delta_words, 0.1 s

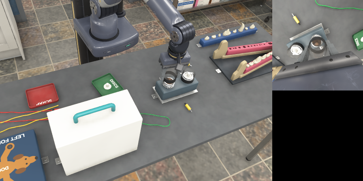R 203 779 710, -1 100 0, -96 -1 -29, 58. Camera 1756, 6 78 62, 100 -8 0

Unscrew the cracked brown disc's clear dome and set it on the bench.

R left 26 up 17 away 19 cw 1 close 10
